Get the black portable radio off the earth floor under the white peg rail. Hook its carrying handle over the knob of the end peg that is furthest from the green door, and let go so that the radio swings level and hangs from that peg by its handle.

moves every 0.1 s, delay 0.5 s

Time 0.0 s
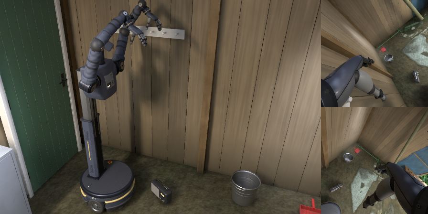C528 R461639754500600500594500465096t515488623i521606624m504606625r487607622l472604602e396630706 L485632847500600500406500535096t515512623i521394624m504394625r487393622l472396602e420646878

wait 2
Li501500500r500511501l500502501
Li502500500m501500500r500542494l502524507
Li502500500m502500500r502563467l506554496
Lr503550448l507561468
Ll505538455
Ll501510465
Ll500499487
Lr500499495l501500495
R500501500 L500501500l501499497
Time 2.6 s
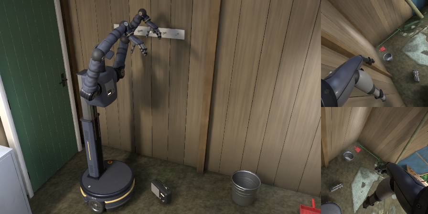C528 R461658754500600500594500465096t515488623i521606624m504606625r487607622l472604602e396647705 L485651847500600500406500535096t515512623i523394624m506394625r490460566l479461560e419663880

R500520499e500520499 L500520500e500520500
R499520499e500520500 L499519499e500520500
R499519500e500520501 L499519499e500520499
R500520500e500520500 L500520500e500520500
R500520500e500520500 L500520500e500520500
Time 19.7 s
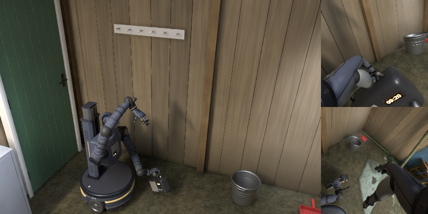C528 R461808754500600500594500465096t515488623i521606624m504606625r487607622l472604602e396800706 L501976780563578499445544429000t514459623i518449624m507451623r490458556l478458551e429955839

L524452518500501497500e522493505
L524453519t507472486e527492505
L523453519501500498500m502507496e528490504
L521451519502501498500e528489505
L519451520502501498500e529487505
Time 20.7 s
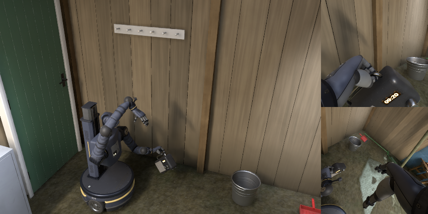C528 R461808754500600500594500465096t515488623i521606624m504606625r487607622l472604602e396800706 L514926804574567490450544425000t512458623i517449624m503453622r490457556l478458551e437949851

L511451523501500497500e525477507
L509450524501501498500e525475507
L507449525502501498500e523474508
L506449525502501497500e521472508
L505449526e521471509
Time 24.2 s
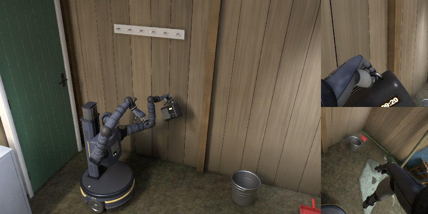C528 R461808754500600500594500465096t515488623i521606624m504606625r487607622l472604602e396800706 L531813864581557491453556432000t512458623i517450624m503453622r490457556l478458551e478878867

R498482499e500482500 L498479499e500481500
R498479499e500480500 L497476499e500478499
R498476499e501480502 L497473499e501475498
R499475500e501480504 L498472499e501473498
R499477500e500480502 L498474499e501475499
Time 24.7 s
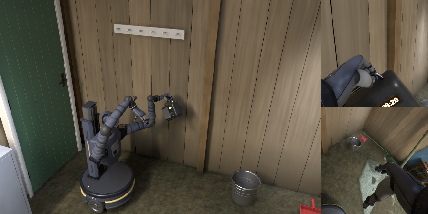C528 R461805754500600500594500465096t515488623i521606624m504606625r487607622l472604602e396797706 L531810864581557491453556432000t512458623i517450624m503453622r490457556l478458551e477875867

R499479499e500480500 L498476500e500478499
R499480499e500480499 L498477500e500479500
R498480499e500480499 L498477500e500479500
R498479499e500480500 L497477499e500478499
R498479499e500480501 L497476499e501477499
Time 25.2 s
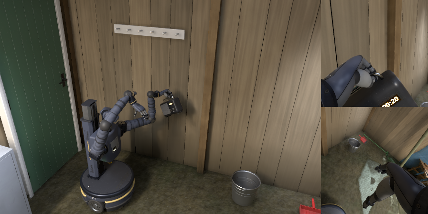C528 R461794754500600500594500465096t515488623i521606624m504606625r487607622l472604602e396786707 L531798863581557491453556432000t512458623i517450624m503453622r490457556l478458551e478863867

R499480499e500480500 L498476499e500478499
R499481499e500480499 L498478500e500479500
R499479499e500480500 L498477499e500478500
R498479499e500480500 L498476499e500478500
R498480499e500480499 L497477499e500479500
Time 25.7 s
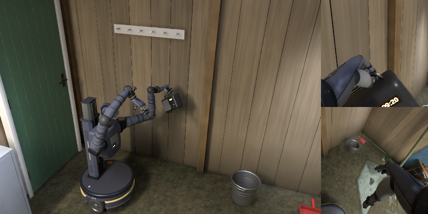C528 R461782754500600500594500465096t515488623i521606624m504606625r487607622l472604602e396775707 L531787864581557491453556432000t512458623i517450624m503453622r490457556l478458551e478852867

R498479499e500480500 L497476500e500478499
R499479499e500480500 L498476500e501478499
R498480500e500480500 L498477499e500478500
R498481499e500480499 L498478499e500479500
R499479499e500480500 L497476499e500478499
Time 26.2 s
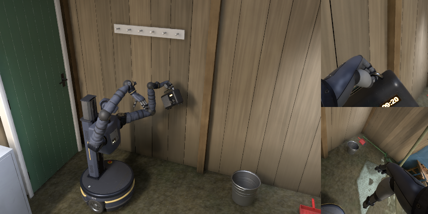C528 R461771754500600500594500465096t515488623i521606624m504606625r487607622l472604602e396764707 L531775863581557491453556432000t512458623i517450624m503453622r490457556l478458551e478841867

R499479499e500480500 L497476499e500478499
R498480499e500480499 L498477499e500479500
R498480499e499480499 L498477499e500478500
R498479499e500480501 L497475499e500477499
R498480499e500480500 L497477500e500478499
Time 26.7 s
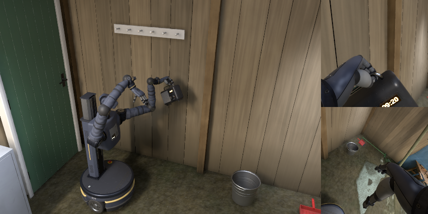C528 R461760754500600500594500465096t515488623i521606624m504606625r487607622l472604602e396753707 L531765864581557491453556432000t512458623i517450624m503453622r490457556l478458551e478830867

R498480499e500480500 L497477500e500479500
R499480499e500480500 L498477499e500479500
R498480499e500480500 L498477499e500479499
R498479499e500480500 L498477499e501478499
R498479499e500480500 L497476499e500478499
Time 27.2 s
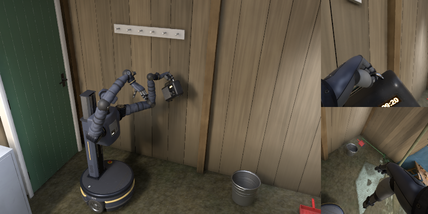C528 R461749754500600500594500465096t515488623i521606624m504606625r487607622l472604602e396742707 L531753863581557491453556432000t512458623i517450624m503453622r490457556l478458551e478818867

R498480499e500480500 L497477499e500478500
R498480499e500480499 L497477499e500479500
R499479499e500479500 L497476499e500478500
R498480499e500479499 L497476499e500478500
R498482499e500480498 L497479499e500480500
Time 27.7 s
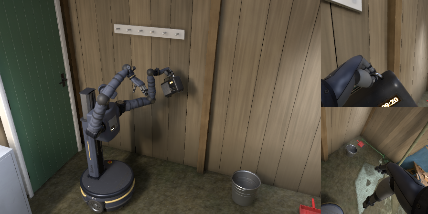C528 R461738754500600500594500465096t515488623i521606624m504606625r487607622l472604602e396730707 L531742864581557491453556432000t512458623i517450624m503453622r490457556l478458551e478807866

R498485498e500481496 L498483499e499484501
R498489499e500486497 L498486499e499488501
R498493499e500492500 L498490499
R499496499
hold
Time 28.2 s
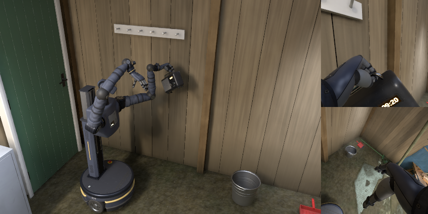C528 R461726754500600500594500465096t515488623i521606624m504606625r487607622l472604602e396719707 L531731864581557491453556432000t512458623i517450624m503453622r490457556l478458551e478796867

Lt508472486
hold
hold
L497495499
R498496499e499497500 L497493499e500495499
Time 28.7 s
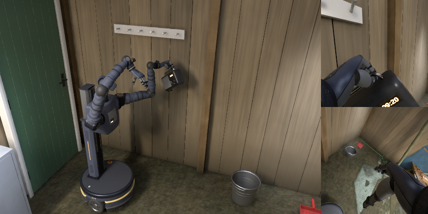C528 R461722754500600500594500465096t515488623i521606624m504606625r487607622l472604602e396713706 L531726864581557491453556432000t512458623i517450624m503453622r490457556l478458551e477791867

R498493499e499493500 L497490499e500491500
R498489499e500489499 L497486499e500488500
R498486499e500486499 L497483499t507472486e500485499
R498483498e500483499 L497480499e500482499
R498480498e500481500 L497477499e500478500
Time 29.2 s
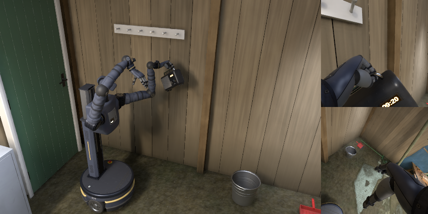C528 R461721754500600500594500465096t515488623i521606624m504606625r487607622l472604602e396713706 L531726864581557491453556432000t512458623i517450624m503453622r490457556l478458551e477791867

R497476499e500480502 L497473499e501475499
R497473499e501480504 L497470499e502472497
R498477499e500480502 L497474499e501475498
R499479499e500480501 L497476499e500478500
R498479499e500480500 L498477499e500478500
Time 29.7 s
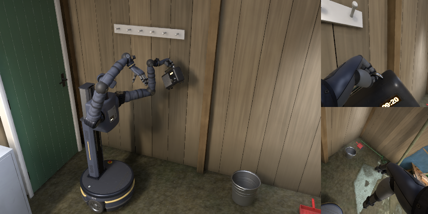C528 R461715754500600500594500465096t515488623i521606624m504606625r487607622l472604602e396706706 L531720864581557491453556432000t512458623i517450624m503453622r490457556l478458551e477785867

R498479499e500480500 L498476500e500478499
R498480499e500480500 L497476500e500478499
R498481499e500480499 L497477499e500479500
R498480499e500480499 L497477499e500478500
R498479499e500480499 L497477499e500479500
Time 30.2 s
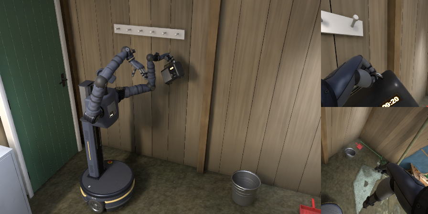C528 R461702754500600500594500465096t515488623i521606624m504606625r487607622l472604602e396695707 L531707863581558491453556432000t512458623i517450624m503453622r490457556l478458551e478772867

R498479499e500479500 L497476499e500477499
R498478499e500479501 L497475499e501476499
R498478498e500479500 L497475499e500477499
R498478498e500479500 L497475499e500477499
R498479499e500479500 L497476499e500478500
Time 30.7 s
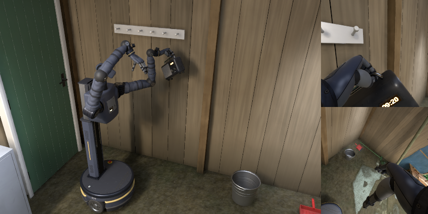C528 R461691754500600500594500465096t515488623i521606624m504606625r487607622l472604602e396684707 L532696864581557491453556432000t512458623i517450624m503453622r490457556l478458551e478761867

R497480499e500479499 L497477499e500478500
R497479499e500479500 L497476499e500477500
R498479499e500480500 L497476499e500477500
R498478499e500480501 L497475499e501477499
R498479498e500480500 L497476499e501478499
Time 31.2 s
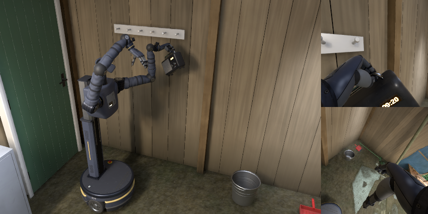C528 R461679754500600500594500465096t515488623i521606624m504606625r487607622l472604602e396672707 L531684864581557491453556432000t512458623i517450624m503453622r490457556l478458551e478749866

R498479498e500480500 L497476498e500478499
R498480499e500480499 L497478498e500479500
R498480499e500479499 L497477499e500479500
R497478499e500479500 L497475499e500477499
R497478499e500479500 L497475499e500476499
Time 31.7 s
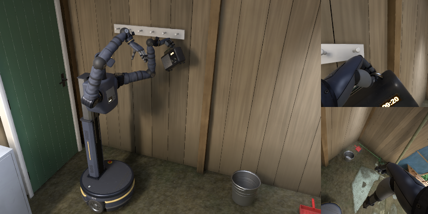C528 R461668754500600500594500465096t515488623i521606624m504606625r487607622l472604602e396661707 L531673864581557491453556432000t512458623i517450624m503453622r490457556l478458551e478738867

R498479499e500479500 L496475499e500477500
R498479498e500479500 L496476499e500477500
R498479498e500480500 L497476499e500478500
R497480498e500480499 L497478499e500479500
R497480499e500480500 L497477499e500478499
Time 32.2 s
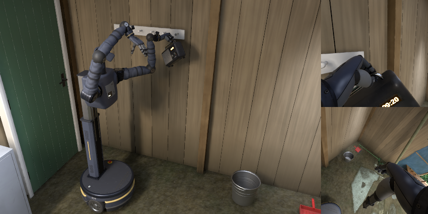C528 R461656754500600500594500465096t515488623i521606624m504606625r487607622l472604602e396649707 L532661864581557491453556432000t512458623i517450624m503453622r490457556l478458551e478726866

R498480499e500480500 L497477499e500478499
R498481499e500480499 L497477499e500479500
R498483499e499480497 L497480499e500481501
R497486498e499482496 L497484499e499485501
R497490498e499488498 L497488498e499491501
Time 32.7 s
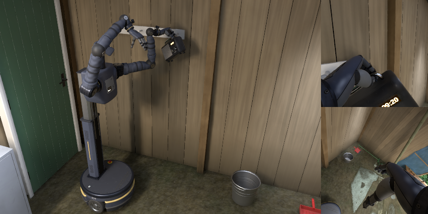C528 R461645754500600500594500465096t515488623i521606624m504606625r487607622l472604602e396638707 L531650864581557491453556432000t512458623i517450624m503453622r490457556l478458551e478715867

R498494499e500494500 L497491498
R498497499
hold
hold
hold
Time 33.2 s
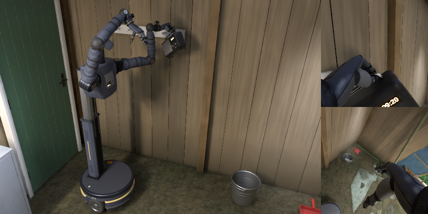C528 R461636754500600500594500465096t515488623i521606624m504606625r487607622l472604602e396627706 L532640864581557491453556432000t512458623i517450624m503453622r490457556l478458551e477705867

L497495499500501500500
L499495500500502500500
L501496502500503500500
L504496504500504500500
L507495506500505500500
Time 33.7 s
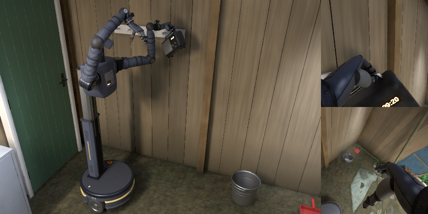C528 R461634754500600500594500465096t515488623i521606624m504606625r487607622l472604602e396626706 L532639864581557491453556432000t512458623i517450624m503453622r490457556l478458551e477704867

L509495508
L510495510
L508492510
L506490510
L504489510
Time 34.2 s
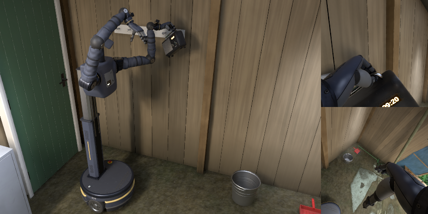C528 R461634754500600500594500465096t515488623i521606624m504606625r487607622l472604602e396626706 L533639865581557487450556434000t512458623i517450624m503453622r490457556l478458551e477704868

L503490510
L503492508
L505495506
L505496505
L505496504
